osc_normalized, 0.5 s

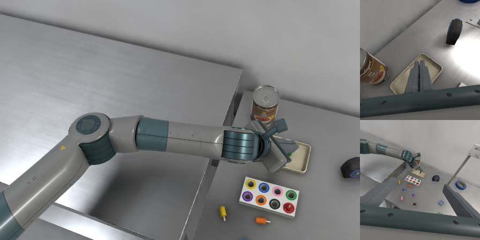R 634 -147 428, 43 76 -48, 89 -45 7, 128. L 911 287 60, 69 5 -72, 7 -100 0, 2. Camera 523 -50 987, 14 51 -85, 91 -41 -9

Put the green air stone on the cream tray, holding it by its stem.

[0.000, 0.000, 0.000, 0.000, 0.000, 0.000, -1.00, 0.001, 0.004, -0.033, 0.000, 0.007, 0.000, 0.99]
